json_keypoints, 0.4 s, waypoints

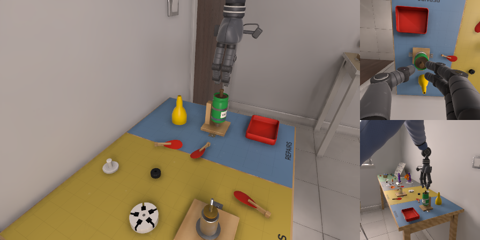R 664 -244 200, 1 0 -100, 4 100 0, 23, tips 0 -24 177, 15 22 178, -15 22 178. Base. Camera 535 401 436, 34 -77 -54, -91 -41 1
{"arm": {"points": [662.1, -244.5, 320.2, 662.8, -265.7, 200.1, 664.5, -222.2, 200.3], "thumb": [0.0, -23.6, 176.5], "index": [15.2, 22.3, 178.1], "middle": [-15.2, 22.4, 177.8]}, "base": [0.0, 0.0, 0.000]}

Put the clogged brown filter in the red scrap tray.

{"arm": {"points": [663.3, -242.9, 284.2, 663.9, -263.5, 164.2, 665.5, -223.2, 164.1], "thumb": [0.0, -21.6, 176.5], "index": [15.2, 20.3, 178.1], "middle": [-15.2, 21.4, 177.8]}, "base": [0.1, 0.0, 0.000]}
